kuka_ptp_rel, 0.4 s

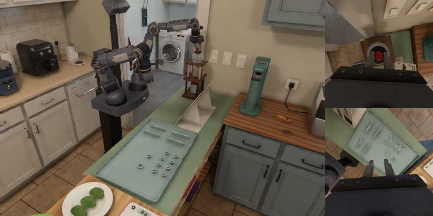R joints 37 28 54 50 -37 103 -45, 514 -379 1277, 14 14 -98, 70 -71 0, 31. L joints -34 21 -65 63 -14 83 47, 461 469 1290, 10 36 -93, 96 -27 0, 25. Torso joints 586. Base. Camera 1086 -1302 1817, -41 76 -51, 88 48 2

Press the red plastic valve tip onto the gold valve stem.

L: PTP_REL {A1 0.02, A2 0.03, A3 0.00, A4 0.15, A5 -0.01, A6 -0.13, A7 0.01}
L: GRIP(40.6)
